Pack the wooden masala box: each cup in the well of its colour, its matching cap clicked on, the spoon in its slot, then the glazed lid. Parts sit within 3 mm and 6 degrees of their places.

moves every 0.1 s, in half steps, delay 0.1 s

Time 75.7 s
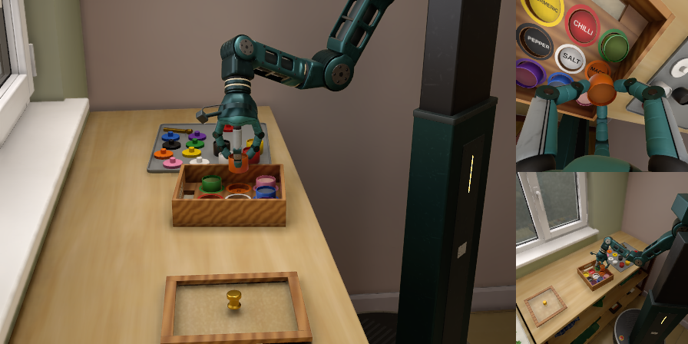C522 R490654654501599511501489599041t500471652i525514652m476514652e547610695

R500522503i488491495m512492495
Ri488491495m511492495
R500500500i488491495m511492495
Ri488491495m511492495
R500502500i488491495m511492495
R500510500i488491495m511492495
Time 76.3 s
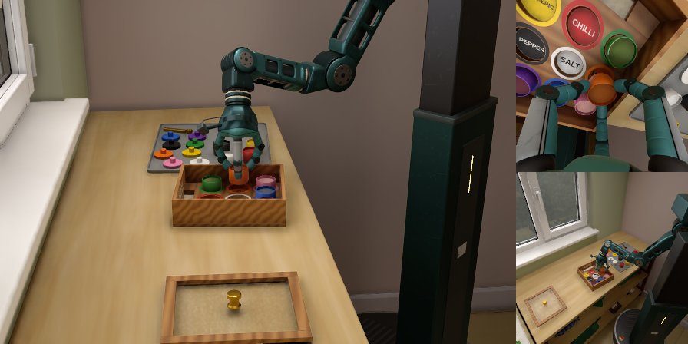C522 R490658654500599510502490599041t500471652i525514652m476514652e548611695

R501520502i488491495m511492495
R501524502i489491495m511492495
R500524500i489491495m511492495
R500520500i489491495m511492495
R500518500i489491495m511492495
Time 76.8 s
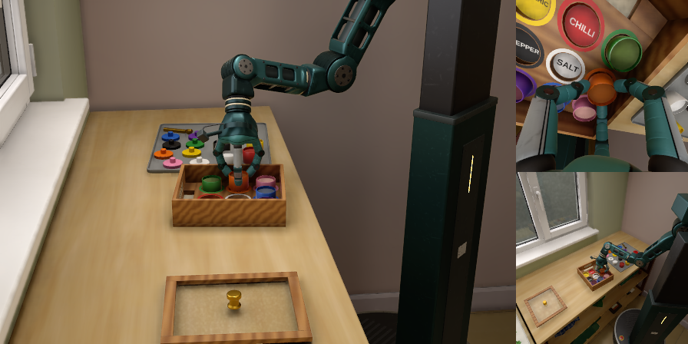C522 R490663654500599511502489599041t500471652i525514652m476514652e549611696

R500512500i489491495m511492495
Ri489490495m511492495
Ri489490495m511492495
Ri489490495m511492495
Rt500508498i491493497m508494497
Rt500503499i497497499m503498499
Rt500499500i501500500m499500500
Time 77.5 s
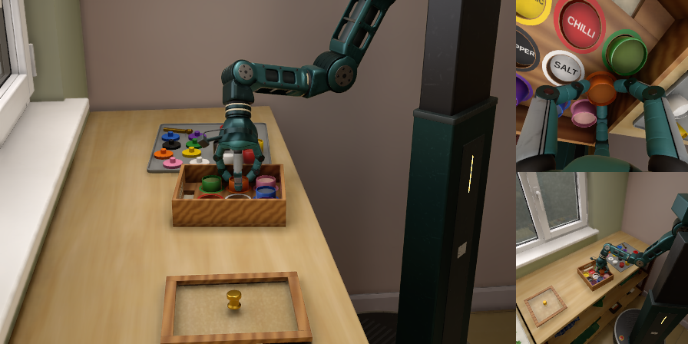C522 R490665654500599510502490599044t500469652i526515652m475515652e549611696

Rt500499500
Rt500498500i501501500m499501500
Rt500498500i502501500m498501500
Rt500498500
Rm498501500
R500496500i501501500m498501500
R500482500t500499500m498501500
R500464500
R501444502
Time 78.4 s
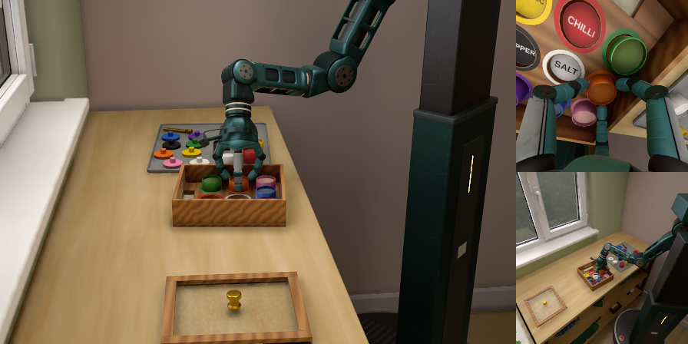C522 R490663654500599510502490599050t500466652i529517652m471517652e549611696

R502434510499504498500t500498500i502501500m498501500
R506446540495514496500
R509466569491526497500i502501500
R513486589488534496500
R513496596488536496500
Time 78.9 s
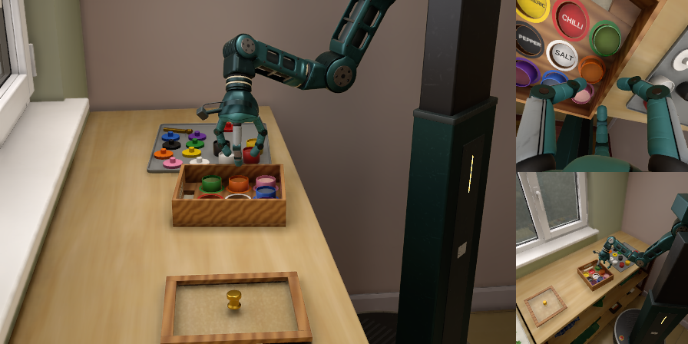C522 R491650664502600505514495599054t500464652i531518652m469518652e552614703

R516500596487536495500
R515502595488536494500
R514502593489536495500
R514500593489534495500
R515500595488534496500
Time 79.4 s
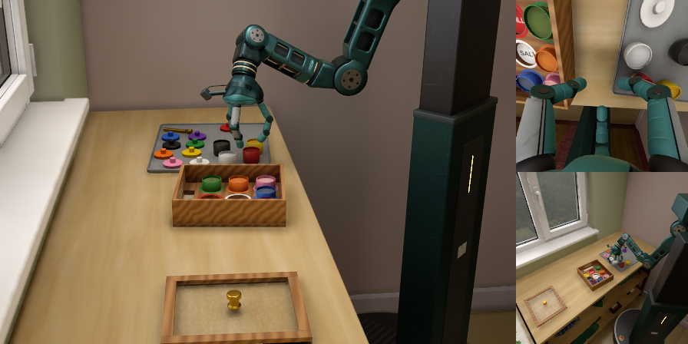C522 R495650689506599491546505589055t500464652i531518652m469518652e562618714

R513502596488536496500
R513506596488536496500
R514508593489534495500
R515514587489534495500
R513520579489530495500
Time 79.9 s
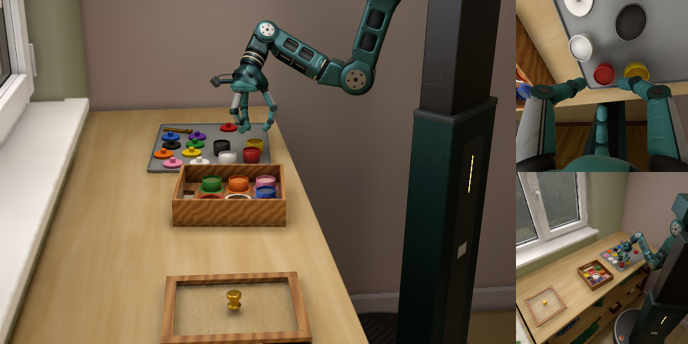C522 R498651714504597478572512568055t500464652i531518652m469518652e568619720

R508528558493522497500
R503530532497512500500
R501520512
hold
R502500499502500499500
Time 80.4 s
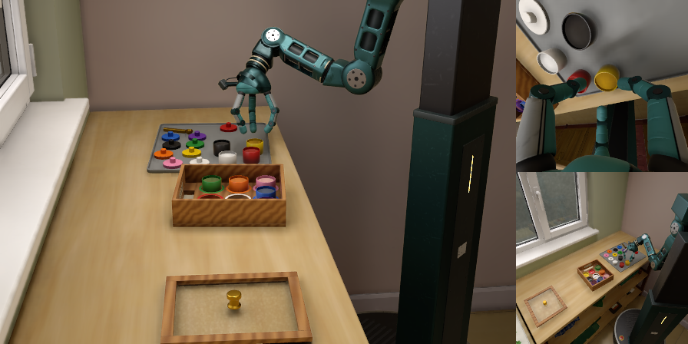C522 R500657724502596472581514557055t500464652i531518652m469518652e570620722

hold
R500500500
R500502500
R500510500
R500520500
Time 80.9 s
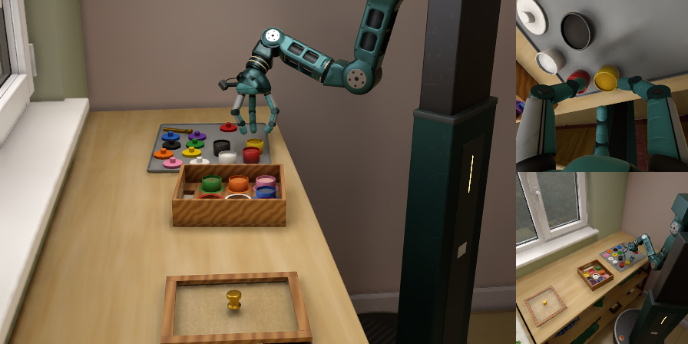C522 R500658724503596473581514557055t500464652i531518652m469518652e570620722

R500530500
R499536498
R500534500
R500526500
hold
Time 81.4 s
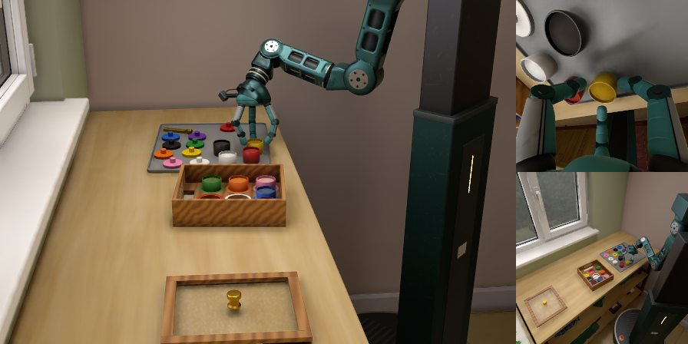C522 R500666724503596473581514557055t500464652i531518652m469518652e571620721

R500504500
hold
Rt500505500i496498500m504498500
hold
Rt500505500i496498500m504498500
Rt500505500i496498500m504498500
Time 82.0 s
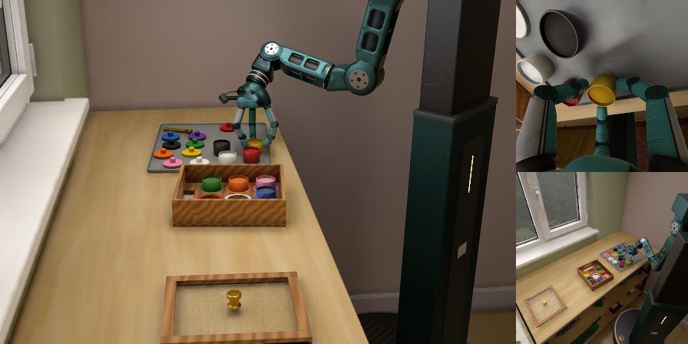C522 R500666724503596473581514557046t500469652i527516652m473516652e572620721

Rt500505500i496498500m504498500
Rt500501500i499500500m501500500
Rt500504498i494497498m506497498
Rt500508496i489494495m511494495
Rt500511496i486492494m514492494
hold
R499492498
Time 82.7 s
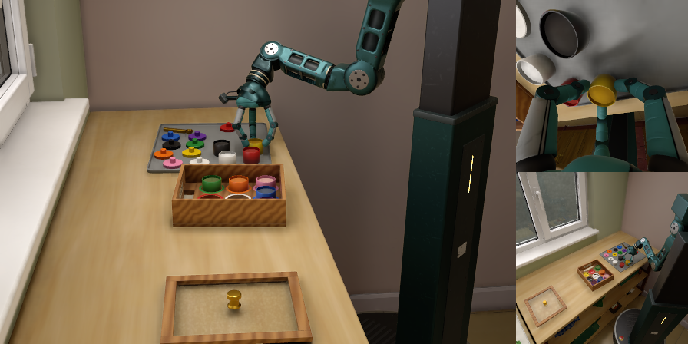C522 R500666724503596473581514557042t500471652i525515652m475515652e572620721

R499476498
R498458494
R495442486
R491436470500498500500
R487440450500496500500
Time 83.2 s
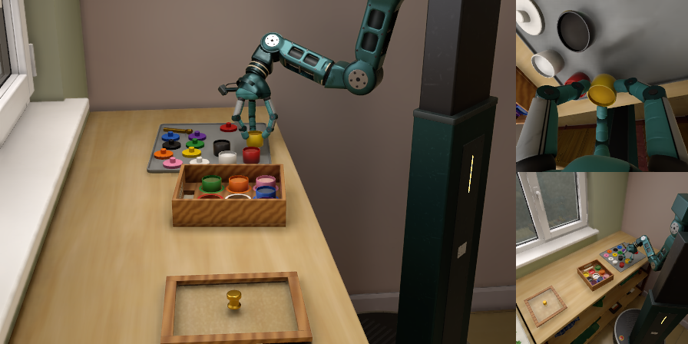C522 R499657722503596473581514557041t500471652i525515652m475514652e570620721

R482452432499496498500
R478462416499494498500
R472474405498494501500
R472486400498494501500
R472492400500494500500
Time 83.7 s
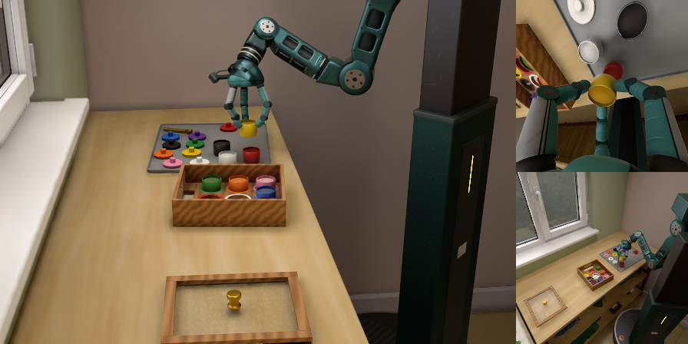C522 R494646701504596473578514561041t500471652i525515652m475514652e564619717

R473496399500494500500
R473498399498494501500
R472500400498494501500
R472500400498494501500
R472500400498494501500
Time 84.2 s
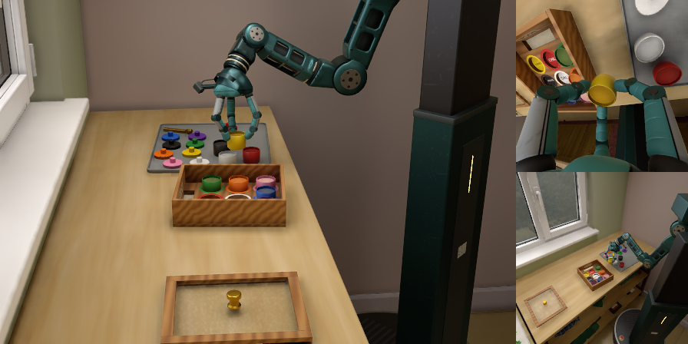C522 R487646674506596474574513566041t500471652i525515652m475514652e556616709

R472498400498494501500
R473498399498494501500
R473500399498494501500
R472504400498494501500
R473510402500494500500
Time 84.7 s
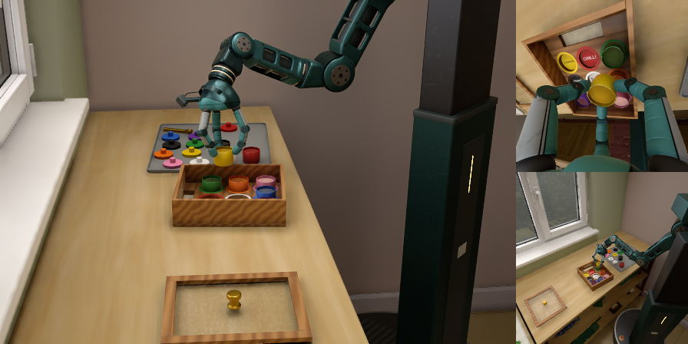C522 R480646647508596474570513570041t500471652i525515652m475514652e545609697

R474518403500494500500
R477528414
R480540433500498503500
R487544458500498503500
R493540480498498501500
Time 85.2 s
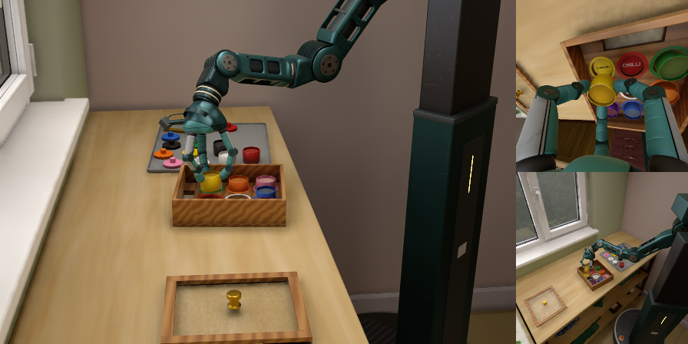C522 R474653624509596475567513573041t500471652i525514651m475514652e537600685

R497530495
hold
hold
hold
Ri489493496m512492495
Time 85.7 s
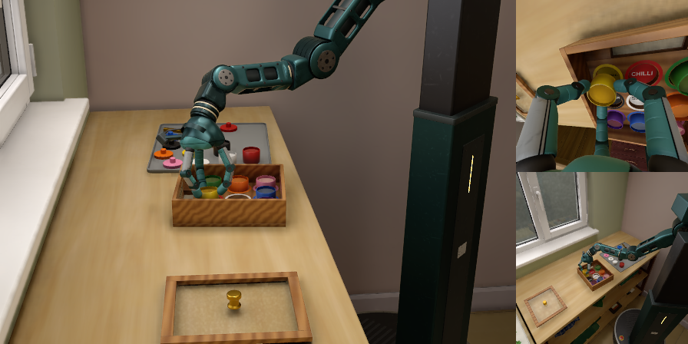C522 R473658623509596474567514573041t500471652i525514651m475514652e536599685

R501504502501500502500i489493496m512492495
R501510502505500504500i489493496m512492495
R500516500508500504500i489493496m512492495
R499520498508500504500i489493496m512492495
R500524500i489493496m512492495
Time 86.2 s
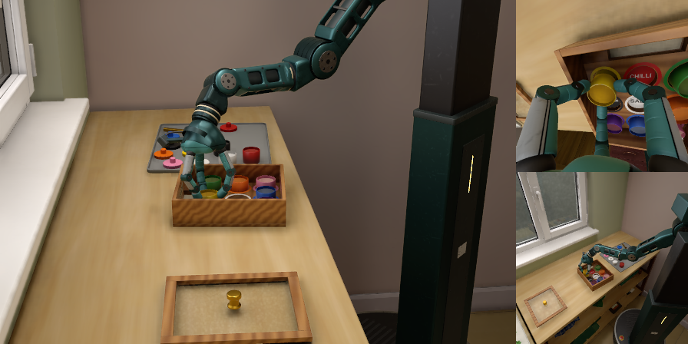C522 R473662623506597478567512574041t500471652i525514652m475514652e537599684

R500524500503500500500i489493496m512491495
R500518500i489492496m512491495
R500508500m511491495
Rm511491495
Ri489492496m511491495
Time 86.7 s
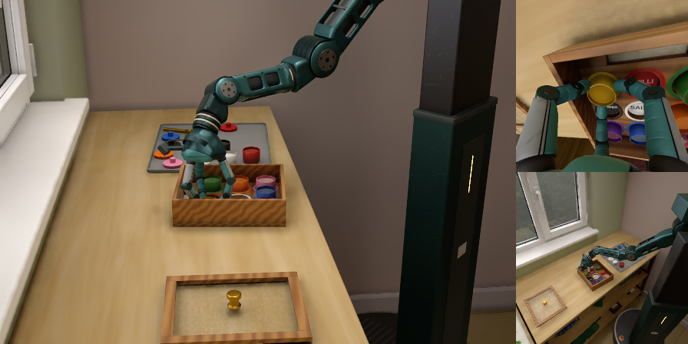C522 R473665623506598480566511574041t500471652i525514652m475514652e536598683

Rt500511496i489493496m511491495
Rt500505498i495496498m506495498
Rt500499500i500500501m501500500
Ri501500500m499500500
Rt500499500i501501500m499501500
Rt500499500i502501500m498501500
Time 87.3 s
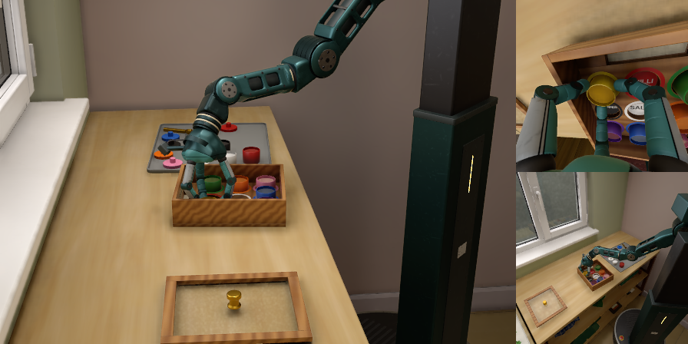C522 R473665623506598480567511574044t500469652i526515652m473515652e536598683

Rt500498500i502501500
Rt500498500
Rt500498500
hold
Rt500498500
R499490498
R500474500
R501458512t500497500i502501500m498501500
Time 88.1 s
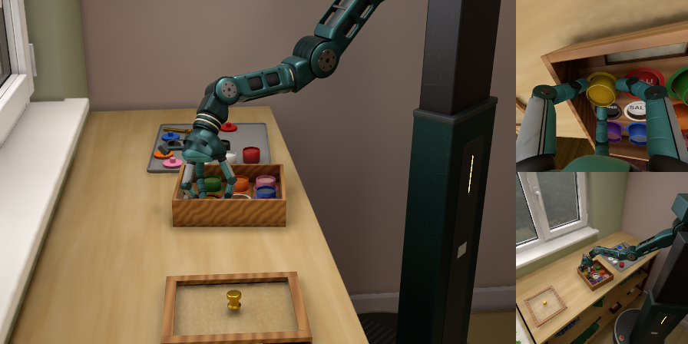C522 R473664623506598479567511574049t500467652i528516652m472516652e537599683

R503448532504502502500
R504448558507504503500i502501500m498501500
R505454584509504503500i502501500m498501500
R505468601511504502500
R507482607514506502500
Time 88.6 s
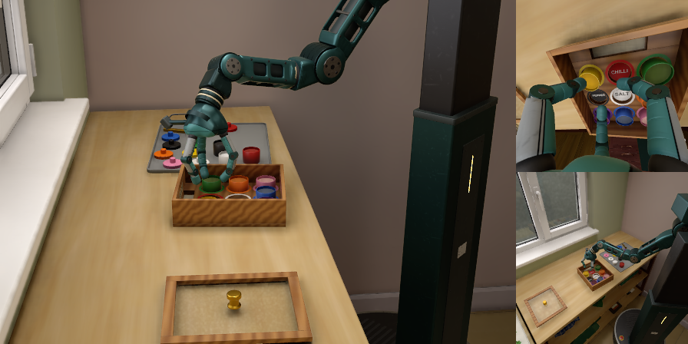C522 R474652637503599484568510572054t500464652i530518652m470517652e542606692

R507492607514506502500
R507496607514506502500
R505500609514506502500
R506500610512506504500
R506500610512504504500
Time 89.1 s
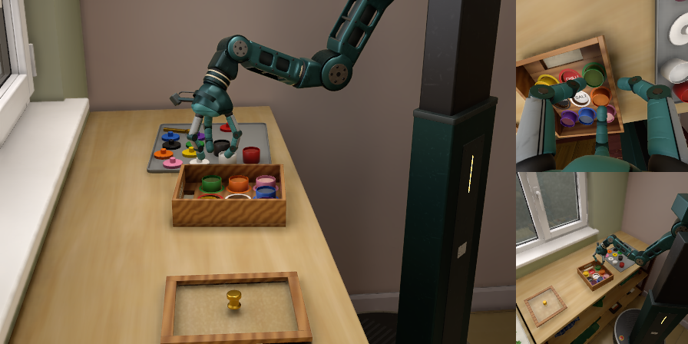C522 R475650666499600495572504569055t500464652i531518652m469518652e549612703

R508500609515504504500
R507502607515506504500
R507502607512506504500
R507504607512506504500
R507508607514506502500
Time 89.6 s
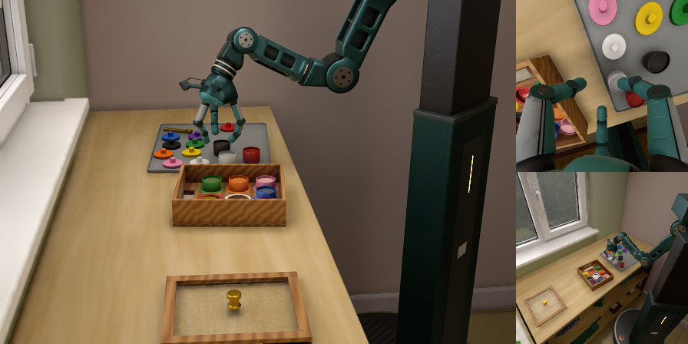C522 R476650696495600507575500566055t500464652i531518652m469518652e555616712

R506514603514506502500
R503522595512506504500
R503530574509504503500
R503534542507502503500
R503528518
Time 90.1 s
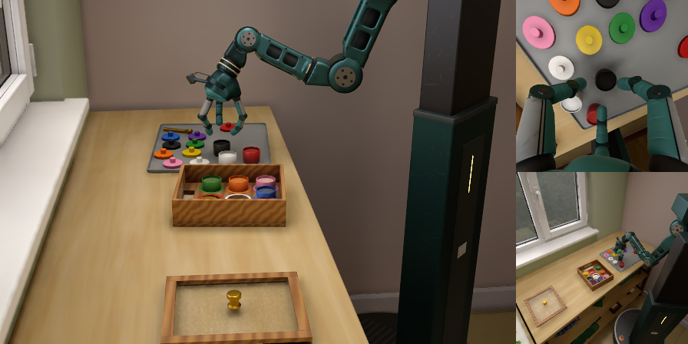C522 R477656720493598516578495562055t500464652i531518652m469518652e559617716

hold
hold
hold
hold
R500508500
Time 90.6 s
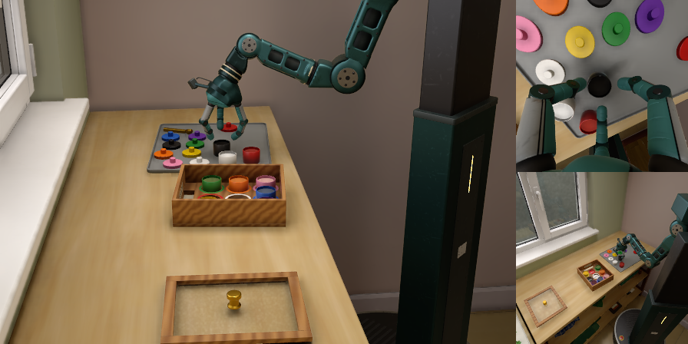C522 R478658721492598518578495562055t500464652i531518652m469518652e560617717

R499518498
R499530498
R499536498
R500532500
R500524500
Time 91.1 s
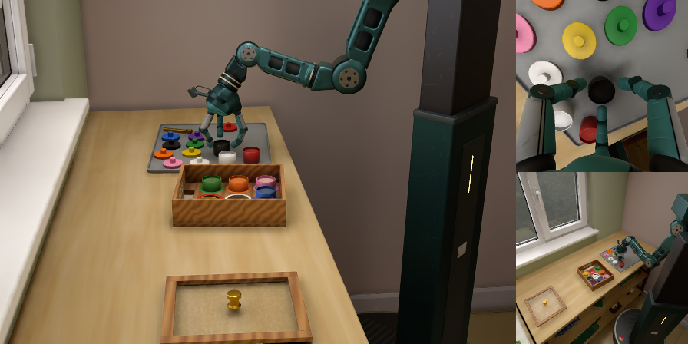C522 R477665721492598518578495562055t500464652i531518652m469518652e561618716

R500512500
hold
R500500500
Rt500504500i496498500m504498500
hold
Rt500504500i496498500m504498500
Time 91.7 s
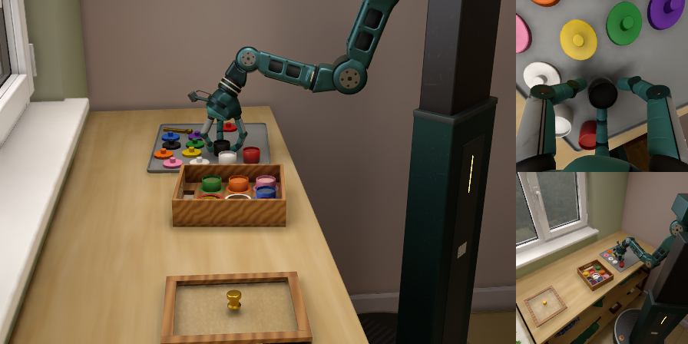C522 R477667721492598518578495562049t500467652i529516652m472516652e561618716

Rt500504500i496498500m504498500
Rt500504500i496498500m504498500
Rt500504500i500500501m501500500
Rt500501500i497498499m503498499
Rt500505498i491495496m509495496
Rt500509496i485492493m514492494
Rt500510496m514492494
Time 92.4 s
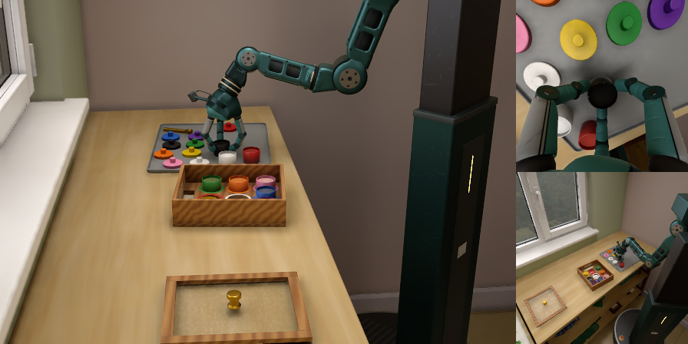C522 R477667721492598518579495562042t500471652i525515652m475515652e561618716

R500492500
R500476500i487493495
R500456497
R501438494500498500500
R501428487499492498500
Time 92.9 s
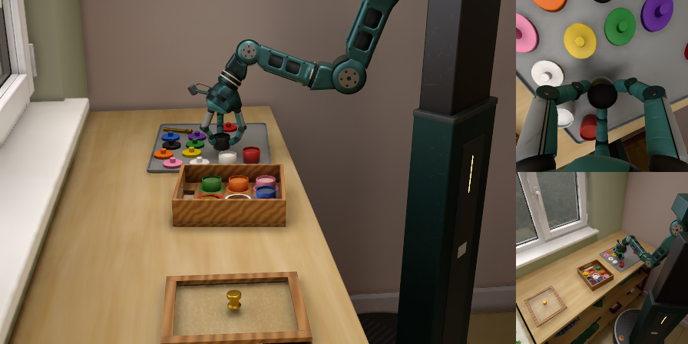C522 R478659720492598517578495562041t500472652i525515652m475515652e560618716

R502428479499488498500
R504442463498480497500
R505460448498472494500
R505478438498466494500
R507492434498464497500
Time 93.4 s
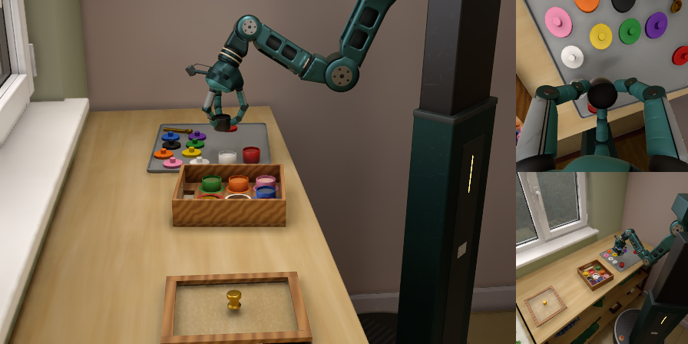C522 R479646709492599514563494577041t500472652i525515652m475515652e554616714

R507498434496464498500
R509500435496464498500
R509500435498462497500
R507500434498462497500
R507500434496464498500
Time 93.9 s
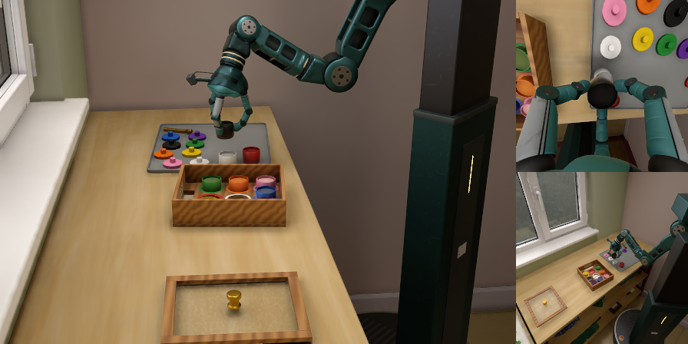C522 R481645692490599509534495594041t500472652i525515652m475515652e552615710

R507500434496464498500
R507500434496464498500
R509500435497464500500
R509498435497464500500
R507498434497464500500
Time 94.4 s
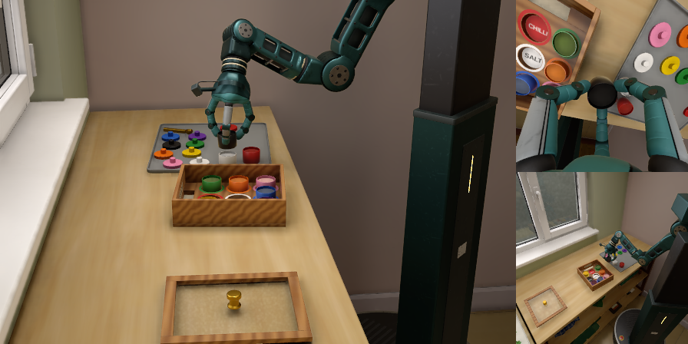C522 R483645674489599503501497600041t500472652i525515652m475515652e549613705

R507500434498464501500
R507500434498464501500
R509500435498464501500
R507498434497462502500
R507500434497462502500
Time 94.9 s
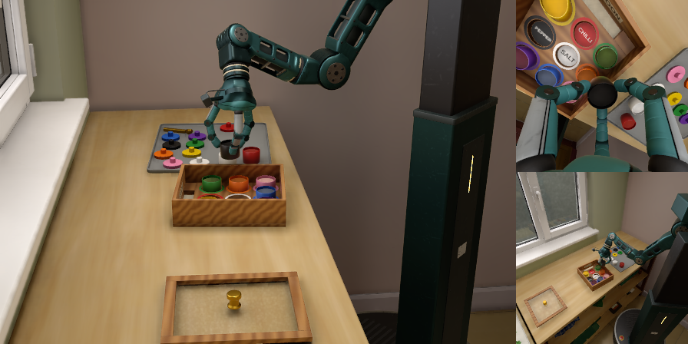C522 R485645656487599498467498594041t500472652i525515652m475515652e545609698

R509500435498464501500
R509498435498464501500
R509498435498464504500
R507500434498464504500
R507500434498464504500
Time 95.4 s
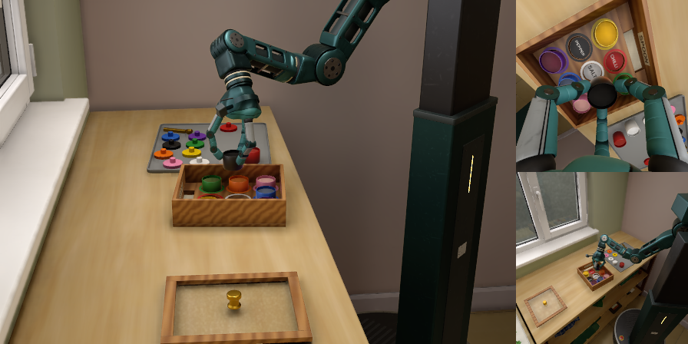C522 R488646638487599493438497578041t500472652i525515652m475515652e540604688

R507504437498464504500
R508514438499466506500
R508530448499472506500i486494495m514493495
R505548462500480503500i486494495m514493495
R502552479498488501500i486494495m514493495
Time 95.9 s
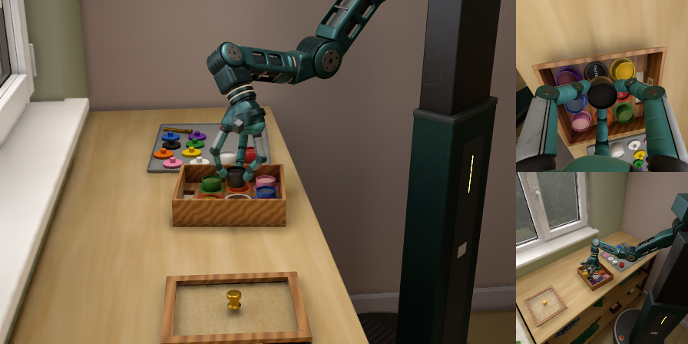C522 R490652624486598488419495559041t500472652i525515652m475515652e537597679

R501546492i486494495m514493495
R500532500500498500500i486494495m514493495
Ri486494495m514493495
Ri486494495m514493495
Ri486494495m514493495
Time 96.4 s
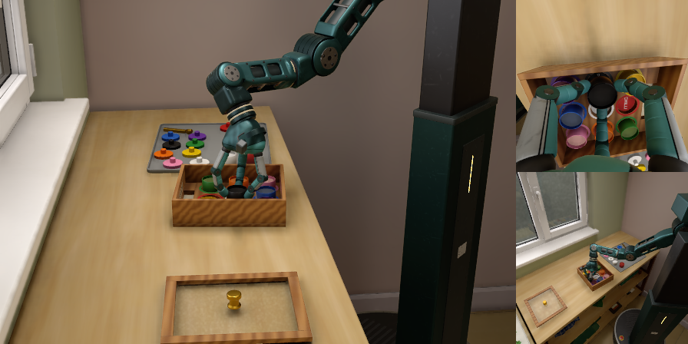C522 R490659623486598488417495556041t500472652i525515652m475515652e536596679

R500500500i486494495m514493495
Ri486494495m514493495
Ri486494495m514493494
R501506502i486494495m514493494
R501516502i486494495m514493494
R501524502i486494495m514493495
R500524500i486494495m514493495
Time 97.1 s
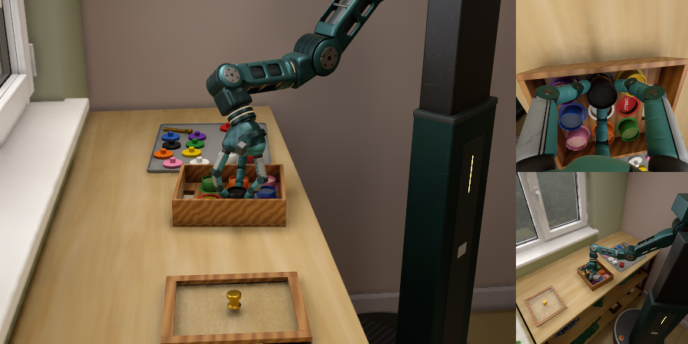C522 R490661623486598488417495556041t500472652i525515652m475515652e536596678

R500524500i486494495m514493495
R500522500i486494495m514493494
R500516500i486494495m514493494
Ri486494495m514493494
Ri486494495m514494495
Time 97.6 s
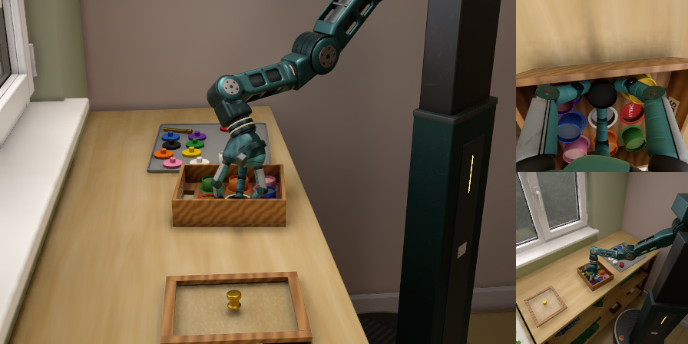C522 R490666623486598488417495556041t500472651i525515652m475515652e535595678

Ri486494495m514494495
Ri486494495m514494495
Rt500504499i493497498m507497498
Rt500499500i499500500m501500500
Ri501500500m499500500
Rt500499500i501501500m499501500
R500502500t500498500i501501500m498501500
hold
Ri501501499
Rm497501501
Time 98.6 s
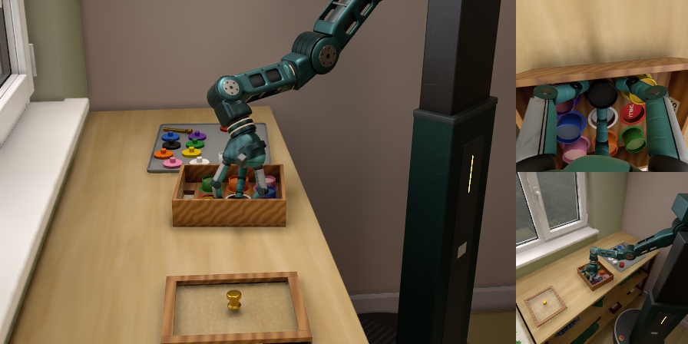C522 R490667623486598488417495556047t500468652i528516652m474515652e535595678

R500492500
R500478500
R499458506500504500500t500498500i502501501m497502500
R500442517500510500500t500497500
R499440530499520498500
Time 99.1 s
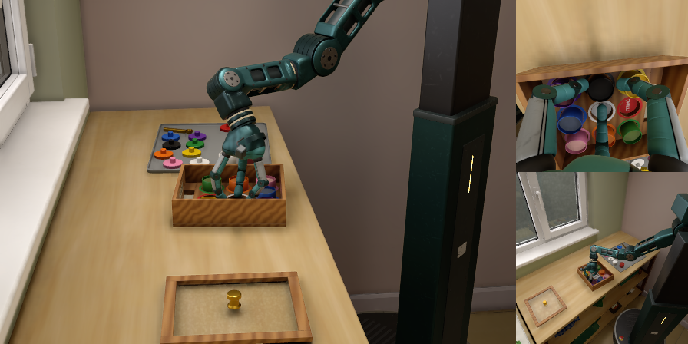C522 R489659624485598488419495559052t500466652i530517652m470517652e537598680

R496448544499528496500t500498500
R494464555499534496500
R494478558499536496500t500499501
R494490558499536496500
R494496558501536494500
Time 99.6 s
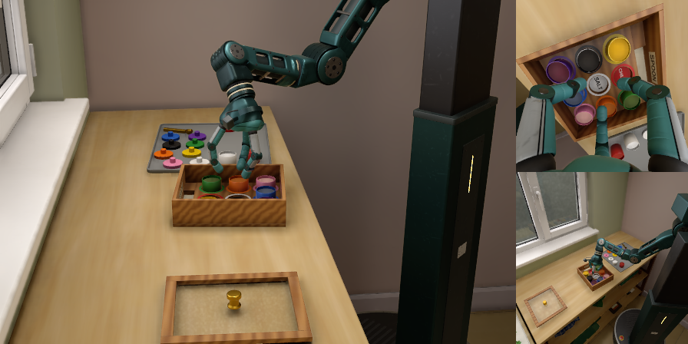C522 R488650638486599491440499580054t500464653i530518652m469518652e542605689

R496498557501536494500
R496500557499536496500
R494500558499536496500
R495500559499536496500
R494500558499536496500
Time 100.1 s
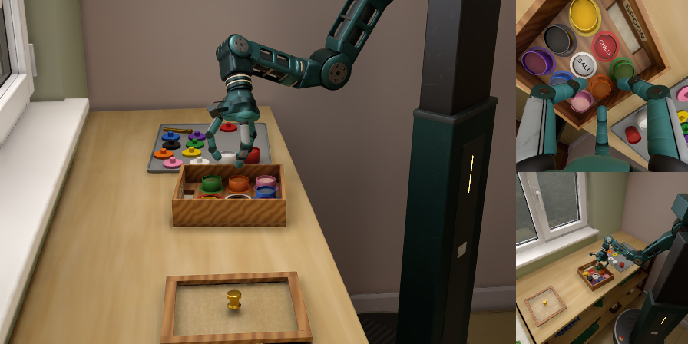C522 R487649653489599495470501595054t500464653i530518652m469518652e547610698

R494500558499536496500
R494500558501536494500
R494500558501536494500
R494500558499536496500
R494500558500536497500
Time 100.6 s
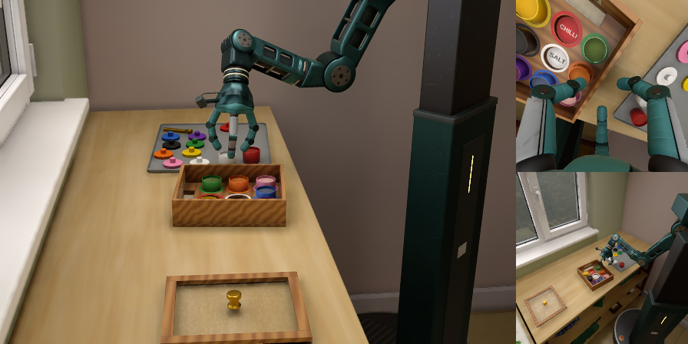C522 R485649669492600498503503600054t500464653i530518652m469518652e550613705

R494502558500536497500
R494500558499536496500
R495500559501536494500
R494502558501536494500
R494506558499536496500
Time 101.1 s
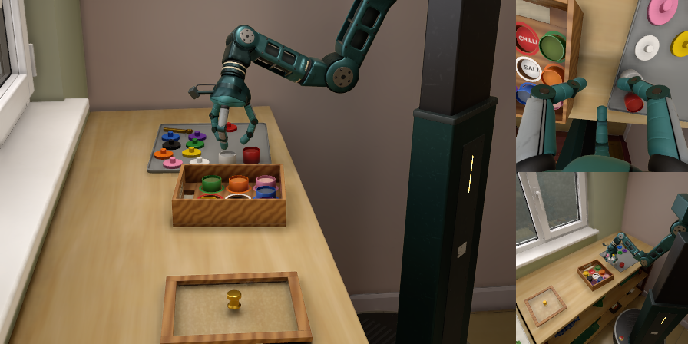C522 R483650684496600500536502593054t500464653i530518652m469518652e553615710

R496510557499536496500
R494518555499534496500
R495528552500532497500
R497536541500526497500
R499538523502514499500
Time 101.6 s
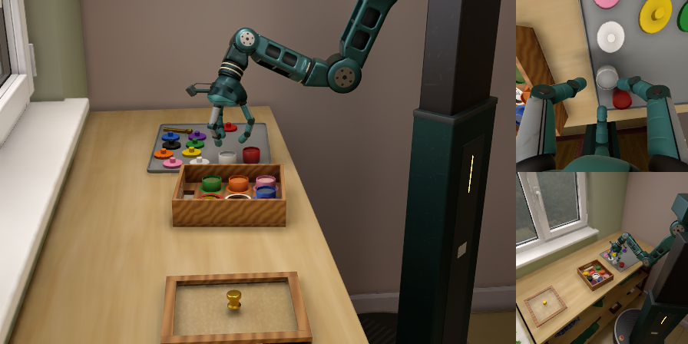C522 R482656698500600499562501579054t500464653i530518652m469518652e557616714

R499528508502506499500
R498514501
hold
hold
hold
R500510500
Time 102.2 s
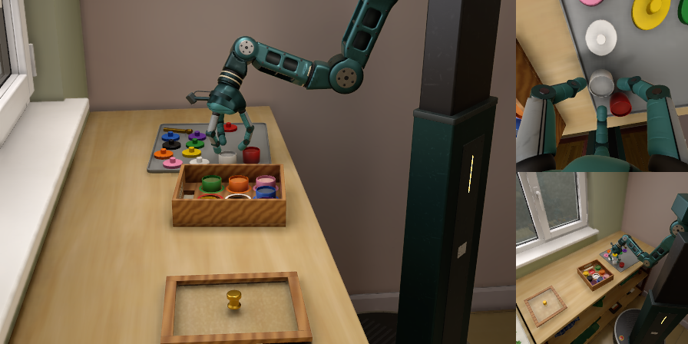C522 R482659699500600500564500577054t500464653i530518652m469518652e557617714

R502522499
R500530497
R500528497
R500516500
R500506500
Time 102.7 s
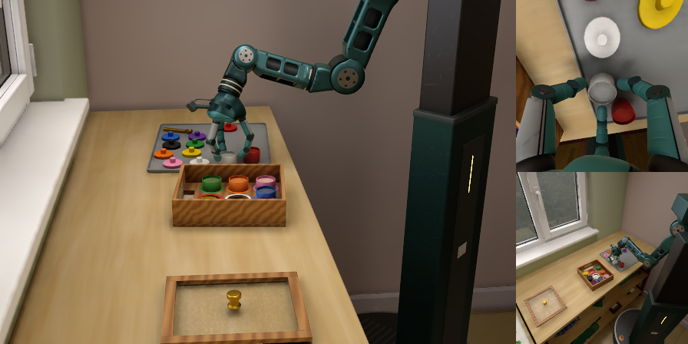C522 R482665699500600500564500577054t500464653i530518652m469518652e558617714

hold
Rt500504500i498499500m502499500
Rt500506500i496498500m504498500
Rt500506500i496498500
Rt500506500i496498500m504498500
Rt500506500i496498500m504498500
